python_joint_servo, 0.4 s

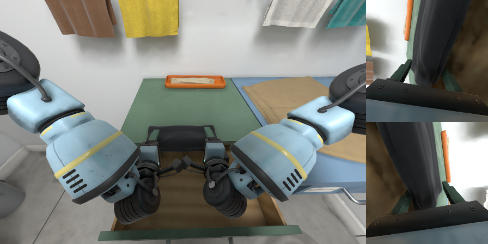R joints 138 16 -130 133 13 -101 43, 514 -87 788, 95 2 -32, 32 -1 95, 76. L joints 147 7 -139 135 20 -99 56, 504 94 786, 94 0 -33, -33 -1 -94, 75. Torso joints 252. Base. Head 0 45. Camera 241 0 1155, 71 0 -71, 0 -100 0
right.servo_j([2.410, 0.275, -2.276, 2.326, 0.230, -1.759, 0.752])
right.gripper.move(0.076)
left.servo_j([2.558, 0.128, -2.422, 2.357, 0.355, -1.732, 0.984])
left.gripper.move(0.075)
torso.move(0.252)
base.move(0.000, 0.000, 0.000)
head.move(-0.002, 0.785)

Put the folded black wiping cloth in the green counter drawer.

right.servo_j([2.425, 0.277, -2.268, 2.335, 0.243, -1.759, 0.750])
right.gripper.move(0.067)
left.servo_j([2.559, 0.154, -2.397, 2.370, 0.350, -1.737, 0.950])
left.gripper.move(0.069)
torso.move(0.251)
head.move(-0.003, 0.783)
